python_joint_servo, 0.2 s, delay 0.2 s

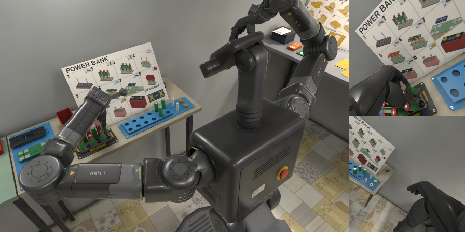R joints 138 68 -69 116 -79 110 -130, 360 -299 339, 0 0 -100, 100 0 0, 96, tips 15 -12 123, 21 106 124, 4 106 125, -13 107 122, -28 104 102. L joints 107 62 -92 111 64 -72 58, 544 277 81, 0 0 -100, -100 -7 0, 6, tips 16 -32 124, 16 -59 125, 7 -45 63, -10 -43 56, -22 -42 51. Torso joints 185. Base. Camera -220 412 761, 62 -40 -67, -56 -83 -2
right.servo_j([2.405, 1.178, -1.200, 2.019, -1.379, 1.920, -2.264])
right.gripper.move(0.096)
right.move_thumb(0.015, -0.012, 0.123)
right.move_index(0.021, 0.106, 0.124)
right.move_middle(0.004, 0.106, 0.125)
right.move_ring(-0.013, 0.107, 0.122)
right.move_little(-0.028, 0.104, 0.102)
left.servo_j([1.869, 1.078, -1.612, 1.944, 1.124, -1.248, 1.010])
left.gripper.move(0.006)
left.move_thumb(0.016, -0.032, 0.124)
left.move_index(0.016, -0.059, 0.125)
left.move_middle(0.007, -0.045, 0.063)
left.move_ring(-0.010, -0.043, 0.056)
left.move_little(-0.022, -0.042, 0.051)
torso.move(0.185)
base.move(0.000, 0.000, 0.000)

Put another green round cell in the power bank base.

left.servo_j([1.851, 1.079, -1.617, 1.948, 1.104, -1.235, 1.021])
left.gripper.move(0.000)
left.move_thumb(0.017, -0.045, 0.120)
left.move_index(0.018, -0.047, 0.121)
left.move_little(-0.021, -0.042, 0.051)
